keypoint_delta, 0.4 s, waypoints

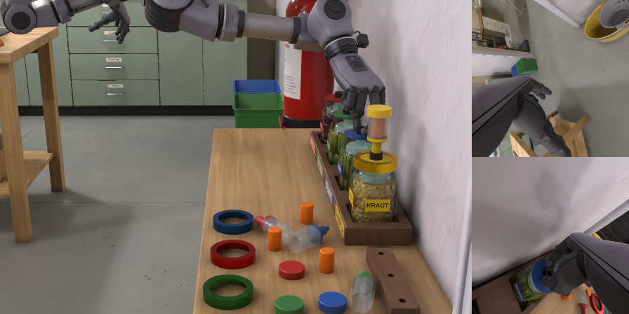R 244 358 1217, -2 100 -2, 50 -1 -87, 16, tips 14 32 124, 22 62 125, 5 64 125, -12 43 55, -28 41 50. L -429 327 2197, -65 73 19, -64 -39 -66, 96, tips 15 12 123, 26 -105 124, 5 -106 125, -16 -106 122, -40 -102 103. Base. Camera 507, 0 33 95, 100 0 0

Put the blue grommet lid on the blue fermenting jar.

R498495499486501524514500476t501483500i502517500m500513500r500499505l500499503 L500500500 B500500500
